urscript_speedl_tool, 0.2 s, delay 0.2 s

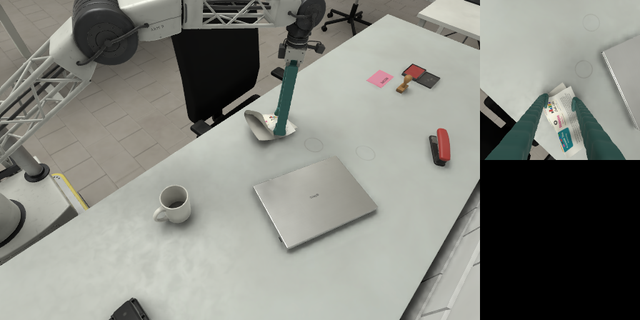R 185 757 777, -1 100 -6, -13 -6 -99, 85. Camera 1535, 3 79 61, 100 -4 0

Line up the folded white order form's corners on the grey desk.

speedl(in_tool([-0.004, 0.001, 0.001, 0.02, 0.00, -0.01]), a=5)
rq_move(140)
